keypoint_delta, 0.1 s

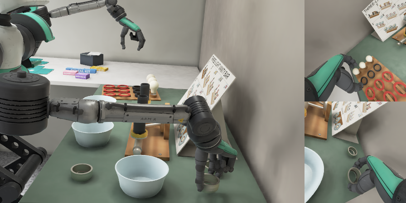R 158 411 700, 0 100 -1, 61 0 79, 49, tips 15 14 125, 24 77 125, 7 78 125, -10 40 61, -21 40 55. L -84 230 1553, 0 100 0, -100 0 8, 55, tips 15 -11 124, 23 -82 125, 7 -81 125, -10 -40 66, -21 -39 59. Base. Camera 457, 2 30 95, 100 -6 0

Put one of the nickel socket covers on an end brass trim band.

R478463525503500517496500485t501520497i499489498m500490498r500500498l500501498 L500500500495500501504500500t500500500i500500500m500500500r500500500l500500499 B500500500
